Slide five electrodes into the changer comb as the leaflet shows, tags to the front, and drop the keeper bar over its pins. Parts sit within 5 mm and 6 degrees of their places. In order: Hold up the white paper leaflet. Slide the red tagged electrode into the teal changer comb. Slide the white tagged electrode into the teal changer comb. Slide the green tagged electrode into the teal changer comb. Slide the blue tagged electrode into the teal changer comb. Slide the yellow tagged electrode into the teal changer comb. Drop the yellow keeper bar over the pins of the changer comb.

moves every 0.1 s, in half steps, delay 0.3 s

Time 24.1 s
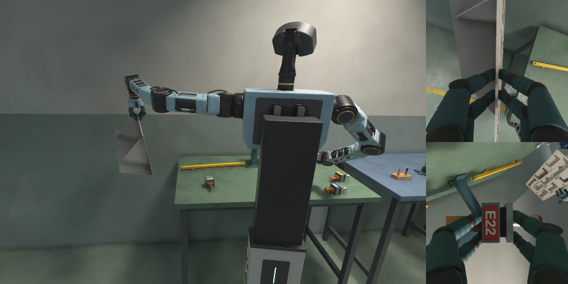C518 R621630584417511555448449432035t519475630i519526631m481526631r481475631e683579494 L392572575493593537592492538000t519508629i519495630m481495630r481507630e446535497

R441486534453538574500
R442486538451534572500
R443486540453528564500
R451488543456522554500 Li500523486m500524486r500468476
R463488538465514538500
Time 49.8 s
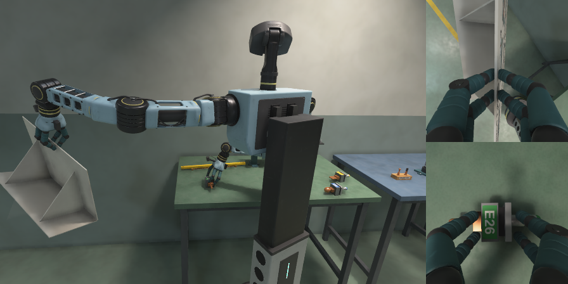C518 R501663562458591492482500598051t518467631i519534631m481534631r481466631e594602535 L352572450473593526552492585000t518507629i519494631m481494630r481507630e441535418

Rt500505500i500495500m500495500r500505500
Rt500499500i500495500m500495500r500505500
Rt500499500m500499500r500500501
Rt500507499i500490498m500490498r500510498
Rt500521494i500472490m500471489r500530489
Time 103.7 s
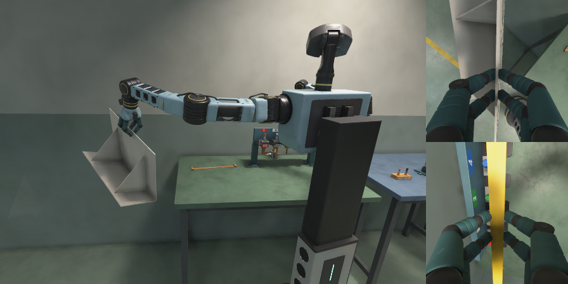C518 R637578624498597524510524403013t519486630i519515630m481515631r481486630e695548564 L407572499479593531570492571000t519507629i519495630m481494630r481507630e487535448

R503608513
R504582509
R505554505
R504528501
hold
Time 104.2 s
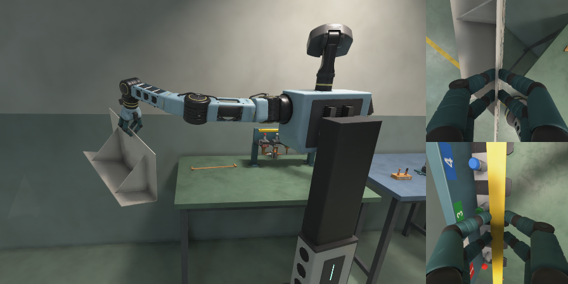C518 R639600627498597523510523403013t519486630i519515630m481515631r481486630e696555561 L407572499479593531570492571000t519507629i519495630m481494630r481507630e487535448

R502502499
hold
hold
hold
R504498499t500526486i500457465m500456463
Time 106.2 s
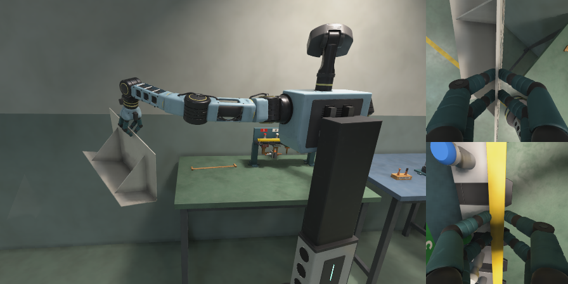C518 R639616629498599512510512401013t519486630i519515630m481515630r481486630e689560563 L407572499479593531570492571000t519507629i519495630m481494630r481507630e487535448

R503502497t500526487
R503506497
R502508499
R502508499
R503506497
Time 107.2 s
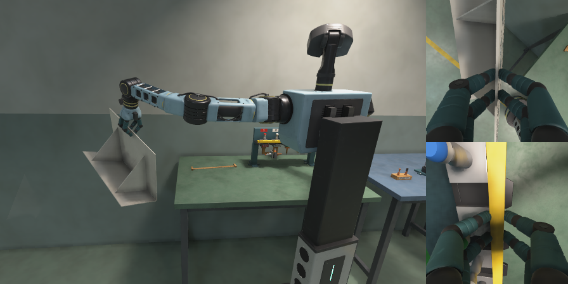C518 R639619629498599512510512401013t519486630i519515630m481515630r481486630e688561563 L407572499479593531570492571000t519507629i519495630m481494630r481507630e487535448

R503496497t500498500i500502500m500502500r500498500 L535504524495516505500
R503496497t500496500i500504500m500504500r500496500 L549506534490526506500
R504494495t500494500i500504500m500505500r500494500 L563510544488534507500
R504494495t500493500i500505500r500494500 L575512552485542508500
R504490493t500493500 L586514557483546510500
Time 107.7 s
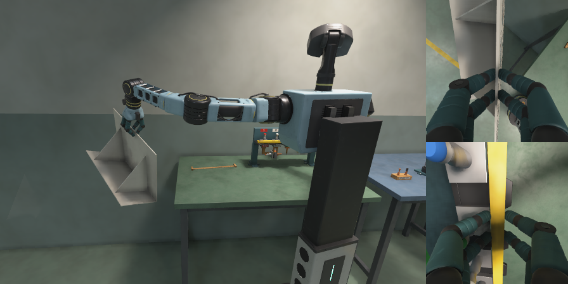C518 R639619629498599512510512401018t519484630i519518631m481518631r481484630e689561563 L410573501479593530573494568000t519507629i519495630m481494630r481507630e487535447

R505486491t500494500 L591514560483548510500
R506478485t500496501r500498501 L595516561483548508500t499484491i501528480m501525485r501471480
R505472481t500500501 L597514562484548506500i501528480m501525484r501471480
R507460473t500502501 L600514560484548506500i501528480m501525484r501471480
R509448465502498501500t500503500 L602514559484548506500i501528480m501525484r501471480
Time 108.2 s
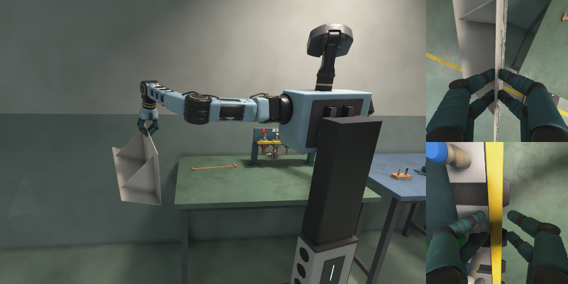C518 R639617628498599512510512401032t519475630i519523631m481522631r481478630e689560563 L425576512482595525590506544000t519507629i519495630m481494630r481507630e488535444

R526434457509492498500 L605514558484548504500i501528480m501525484r501471480
R546426452516484494500 L606514558486548505500i501528480m501525484r501471480
R574420450522482489500 L608514554484550504500i501528480m501525484r501471480
R599420450524486488500 L609512555486550505500i501528480m501525484r501471480
R617424451523494485500 L612512553485550502500i501528480m501525484r501471480
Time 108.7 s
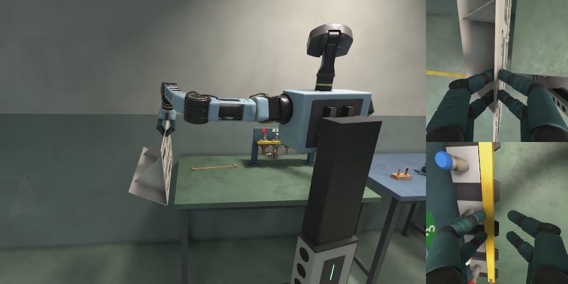C518 R641607622498599515512515402030t519477631i519523631m481523631r481477631e695558561 L444580525485597519598513511000t518507629i519495630m481494630r481507630e488535446

R627430454522504489500 L614512554485548502500i501528480m501525484r501471480
R632436457522514494500 L614514554485548500500i501528480m501525484r501471480
R633442460523522500500 L616514552487548501500
R629448461521530508500 L617512551488550499500e492516566
R622456463519534515500 L619512549488550499500e495512571
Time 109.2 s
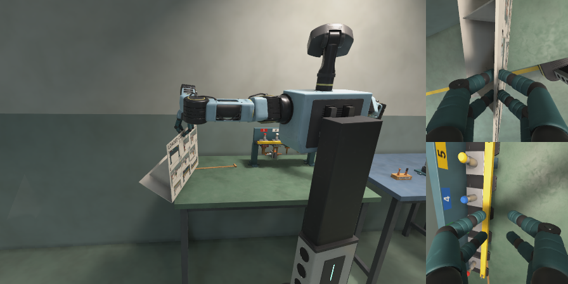C518 R661592614505595532519530407030t519477631i519523631m481523631r481477631e715550549 L466584536488598513596515476000t518507629i519495630m481494630r481507630e486537453

R605466466516536523500 L620510547488550499500
R584476473515536529500 L622512548488550499500
R562488480513536535500e519456416 L622512546488550499500
R545496485510534538500e513470429 L624512546488550497500
R530502489510532540500 L627512545488550497500
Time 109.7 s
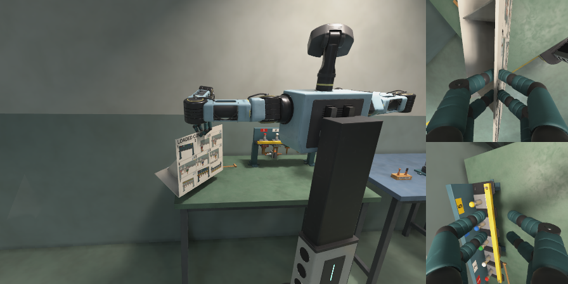C518 R685583607505590544496544410030t519477631i519523631m481523631r481477631e730535526 L489587547492599507582510444000t518507629i519495630m481494630r481507630e484540466

R519506491509528542500 L631512544489550495500
R508506492508524539500 L633510543489550495500
R504506493508520538500 L636510541489548493500
R502502494507514529500 L638510540491548494500
R501502496505510520500 L641512538491548494500
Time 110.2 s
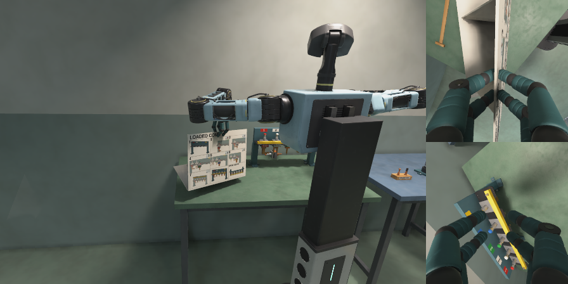C518 R692583605492586550465545418030t519477631i519523631m481523631r481477631e733528511 L514590557495600500558503419000t518507629i519495630m481494630r481507630e487544484

L641510537491548494500
L642510535492548492500
L638510534494540492500
L628510531496532493500
L609510528499520496500
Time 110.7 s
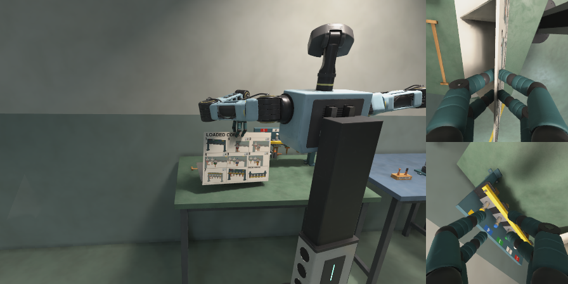C518 R692584605483582554451541423030t519477631i519523631m481523631r481477631e733526506 L542592566498600494528494404000t518507629i519495630m481494630r481507630e497547505

L583512523
L550524514
L523536506
L505544504
L498544508
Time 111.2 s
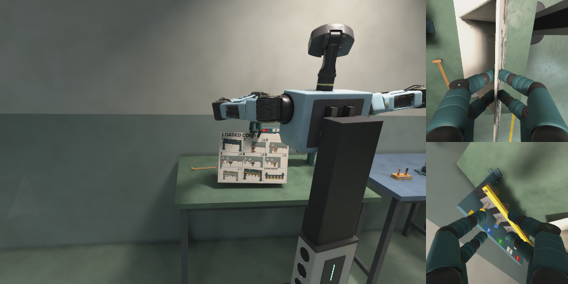C518 R692584605483582554451540423030t519477631i519523631m481523631r481477631e733526506 L565595572500600491510491401000t518507629i519495630m481494630r481507630e512549521

L495536519
L495524534
L496516545
L495514548
L495516550
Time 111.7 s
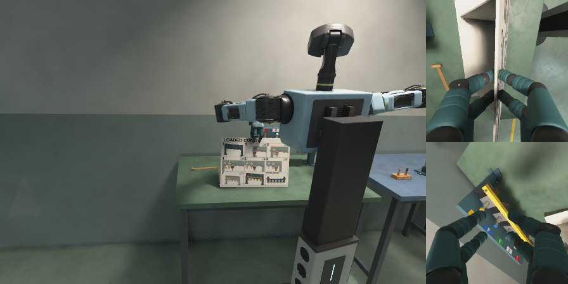C518 R692584605483582554451541423030t519477631i519523631m481523631r481477631e733526506 L567604575501600491510491401000t518507629i519495630m481494630r481507630e515552522

L493518550t500485492m500526483
L493518548
L494520546
L492520543
L494520538
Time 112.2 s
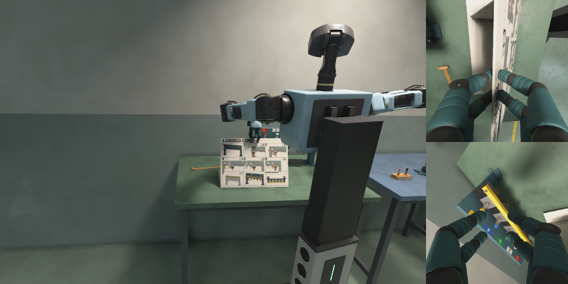C518 R692584605483582554451540423030t519477631i519523631m481523631r481477631e733526506 L566607585501600490510490401000t518507629i519495630m481493630r481507630e522552526

L495516528
L495510517t500486493m500528482r500472481
L497504510
hold
hold
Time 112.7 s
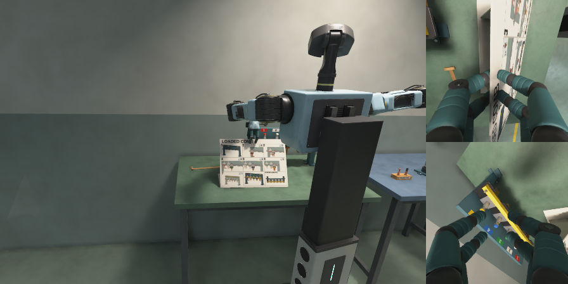C518 R692584605483582554451540423030t519477631i519523631m481523631r481477631e733526506 L565611594501600490510490401000t518507628i519494630m481493631r481506629e530552530

hold
hold
Lt500487494i500529479r500473482
hold
hold
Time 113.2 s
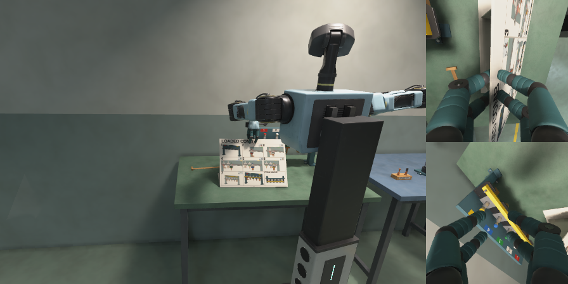C518 R692584605483582554451541423030t519477631i519523631m481523631r481477631e733526506 L565611594501600491510491401000t518507628i519494630m481493631r481506629e532552530

R494496498
R492496498
hold
Lm500529481
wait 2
L499502498500500500500t500493498i500516491m500516492r500485493
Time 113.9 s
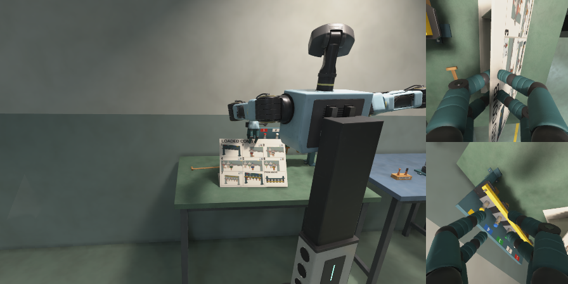C518 R692583605483582554451541423030t519477631i519523631m481523631r481477631e733526506 L565611595501600491510491401000t518507628i519494630m481493631r481506629e532552530

L498500499t500499500i500499500m500499500r500499500
L498498499t500502500i500498500m500498500r500502500
L498498501t500504500i500496500m500496500r500504500
L498496501t500512501i500487499m500488499r500513500
L498494501t500522502i500480500m500480499r500521500
L498490501t500520501i500484500m500485499r500520500
L498484501t500509501m500491500r500511500
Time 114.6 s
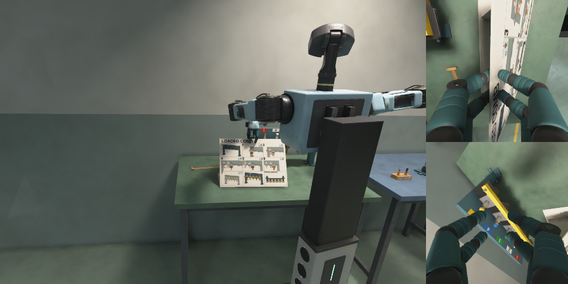C518 R692583605483582554451540423030t519477631i519523631m481523631r481477631e733526506 L565611595501600491509491401002t518509629i519491631m481490631r481509630e532552531

L498476506
L497468510r500499501
L498454514
L497440518
L497428518
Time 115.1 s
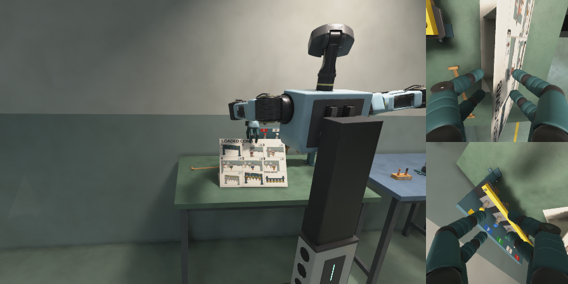C518 R691583605483582554451541423030t519477631i519523631m481523631r481477631e733526506 L565609596501600491510491401039t518529630i519473631m481473631r481528630e533550531

L498418516
L498408508
L498404499
L497416495
L498438491
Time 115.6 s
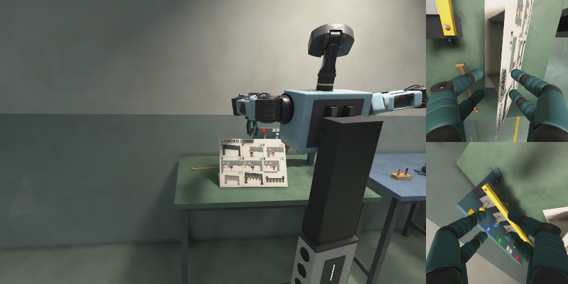C518 R692583605483582554451540423030t519477631i519523631m481523631r481477631e733526506 L565597600501600491510491401038t518527631i519473631m481473631r481527631e537544533

L498464491
hold
hold
hold
L499498496
